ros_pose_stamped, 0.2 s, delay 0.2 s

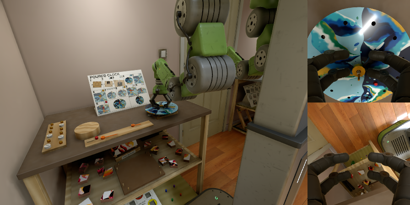R 369 -416 925, 0 0 -100, -86 51 0, 30, tips 18 -23 131, 18 23 131, -18 23 131, -18 -23 131. L 450 97 880, -4 6 -100, 74 67 1, 31, tips 18 24 131, 18 -23 130, -18 -23 130, -18 23 131. Base. Camera -230 537 1211, 81 -47 -34, -51 -86 -5
right_pose: {position: {x: 0.3689, y: -0.4158, z: 0.9247}, orientation: {x: -0.496, y: 0.868, z: 0.000, w: 0.002}}
right_gripper: {position: 0.0299}
right_thumb: {thumb_x: 0.0184, thumb_y: -0.0228, thumb_z: 0.1307}
right_index: {index_x: 0.0184, index_y: 0.0230, index_z: 0.1305}
right_middle: {middle_x: -0.0184, middle_y: 0.0229, middle_z: 0.1305}
right_ring: {ring_x: -0.0184, ring_y: -0.0228, ring_z: 0.1307}
left_pose: {position: {x: 0.4498, y: 0.0971, z: 0.8800}, orientation: {x: -0.404, y: -0.914, z: -0.017, w: 0.032}}
left_gripper: {position: 0.0309}
left_thumb: {thumb_x: 0.0183, thumb_y: 0.0236, thumb_z: 0.1307}
left_index: {index_x: 0.0184, index_y: -0.0233, index_z: 0.1305}
left_middle: {middle_x: -0.0184, middle_y: -0.0229, middle_z: 0.1303}
left_ring: {ring_x: -0.0184, ring_y: 0.0231, ring_z: 0.1308}
base: {forward: 0.0000, left: 0.0000, turn_left: 0.000}

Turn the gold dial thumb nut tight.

right_pose: {position: {x: 0.3687, y: -0.4156, z: 0.9249}, orientation: {x: -0.496, y: 0.868, z: 0.000, w: 0.001}}
right_index: {index_x: 0.0184, index_y: 0.0231, index_z: 0.1302}
right_middle: {middle_x: -0.0184, middle_y: 0.0230, middle_z: 0.1303}
right_ring: {ring_x: -0.0184, ring_y: -0.0223, ring_z: 0.1309}
left_pose: {position: {x: 0.4432, y: 0.0827, z: 0.8800}, orientation: {x: 0.032, y: -0.999, z: 0.002, w: 0.034}}
left_gripper: {position: 0.0304}
left_thumb: {thumb_x: 0.0183, thumb_y: 0.0231, thumb_z: 0.1299}
left_index: {index_x: 0.0184, index_y: -0.0234, index_z: 0.1304}
left_middle: {middle_x: -0.0184, middle_y: -0.0229, middle_z: 0.1302}
left_ring: {ring_x: -0.0184, ring_y: 0.0231, ring_z: 0.1309}
